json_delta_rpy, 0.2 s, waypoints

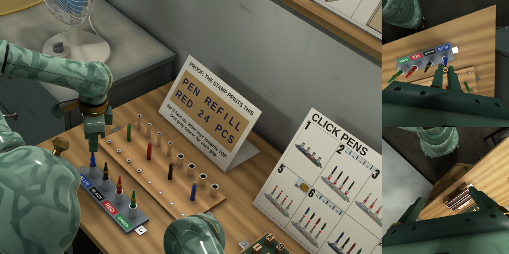R 349 6 244, 0 0 -100, 0 100 0, 110. L 241 549 129, -1 0 -100, 0 100 0, 12. Base. Camera 166 -478 1159, 22 70 -68, 97 -21 10

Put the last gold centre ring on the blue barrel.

{"right": {"position": {"x": 0.0, "y": 0.1, "z": 0.0}}, "left": {"position": {"x": 0.3, "y": 0.2, "z": -14.5}, "rotation": {"roll": 0.0, "pitch": -0.1, "yaw": 0.0}, "grip": 0.07}}
